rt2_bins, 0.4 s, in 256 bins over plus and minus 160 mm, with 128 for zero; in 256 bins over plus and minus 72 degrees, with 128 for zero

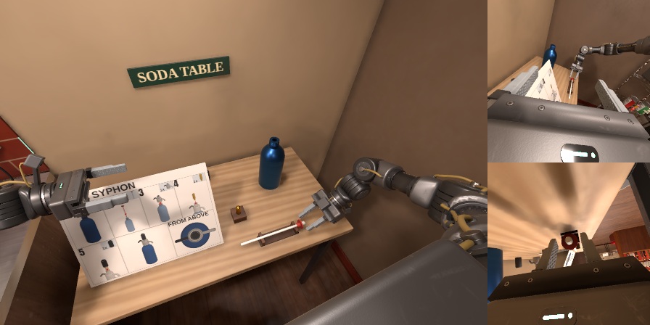R 401 -394 34, 4 74 -67, -100 6 0, 44. L 531 109 350, 3 -99 -12, -99 -5 16, 110. Base. Camera 125 -32 741, 65 -27 -71, -39 -92 0

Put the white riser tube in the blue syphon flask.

0 128 130 123 128 128 128 246 128 128 128 128 128 128 0 128 128 128
